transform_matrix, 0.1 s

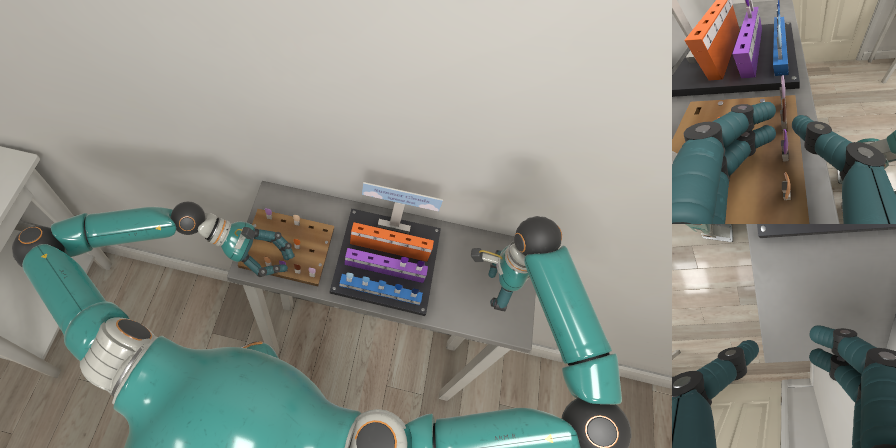R 454 -371 179, 1 0 -100, 99 11 1, 44, tips 0 -31 145, 12 30 146, -12 31 147. L 397 86 69, 9 -87 -48, -99 -5 -10, 14, tips 0 16 146, 12 -16 147, -12 -15 147. Base. Camera -31 -174 1198, 44 14 -89, 34 -94 2
right matrix: -0.106 0.994 0.006 0.454 0.994 0.106 0.000 -0.371 0.000 0.006 -1.000 0.179; gripper: 0.044; thumb: 0.000 -0.031 0.145; index: 0.012 0.030 0.146; middle: -0.012 0.031 0.147
left matrix: -0.065 -0.993 0.095 0.397 -0.485 -0.052 -0.873 0.086 0.872 -0.102 -0.478 0.069; gripper: 0.014; thumb: 0.000 0.016 0.146; index: 0.012 -0.016 0.147; middle: -0.012 -0.015 0.147
base: 0.000 0.000 0.000

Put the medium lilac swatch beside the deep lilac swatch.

right matrix: -0.106 0.994 0.006 0.454 0.994 0.106 0.000 -0.371 -0.001 0.006 -1.000 0.179; gripper: 0.045
left matrix: -0.065 -0.993 0.094 0.396 -0.486 -0.051 -0.873 0.098 0.872 -0.102 -0.479 0.052; middle: -0.012 -0.014 0.147
